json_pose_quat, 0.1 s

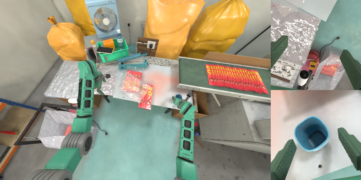R 601 -302 23, 61 -10 -79, -16 -99 0, 82. L 542 325 126, 4 -3 -100, -98 -21 -4, 104. Base. Camera 261 12 761, 43 8 -90, 19 -98 0
{"right": {"position": [0.601, -0.302, 0.023], "rotation": [0.028, 0.942, -0.076, 0.326], "gripper": 0.082}, "left": {"position": [0.542, 0.325, 0.126], "rotation": [0.003, -0.776, 0.630, -0.026], "gripper": 0.104}, "base": [0.000, 0.000, 0.000]}

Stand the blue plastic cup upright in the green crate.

{"right": {"position": [0.614, -0.304, 0.023]}, "left": {"position": [0.541, 0.325, 0.125]}}
